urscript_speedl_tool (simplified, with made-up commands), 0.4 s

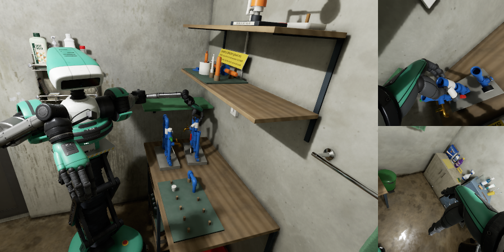R -286 437 497, 0 100 0, 72 0 -69, 96, tips 15 -12 123, 21 106 124, 4 106 125, -13 107 122, -28 104 102. L 103 627 1471, -2 100 3, -98 -1 -19, 22, tips 15 -28 125, 23 -64 125, 6 -65 126, -10 -43 56, -22 -42 51. Base. Camera 939, 3 42 91, 100 -7 0

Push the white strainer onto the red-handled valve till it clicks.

right: speedl(in_tool([0.000, 0.000, 0.000, 0.00, 0.00, 0.00]), a=5)
right: rq_move(0)
right: set_thumb([0.000, 0.000, 0.000])
right: set_index([0.000, 0.000, 0.000])
right: set_middle([0.000, 0.000, 0.000])
right: set_ring([0.000, 0.000, 0.000])
right: set_little([0.000, 0.000, 0.000])
left: speedl(in_tool([0.001, -0.001, 0.048, 0.00, 0.00, 0.00]), a=5)
left: rq_move(237)
left: set_thumb([0.000, 0.000, 0.000])
left: set_index([0.000, 0.000, 0.000])
left: set_middle([0.000, 0.000, 0.000])
left: set_ring([0.000, 0.000, 0.000])
left: set_little([0.000, 0.000, 0.000])
set_base([0.000, 0.000, 0.000])
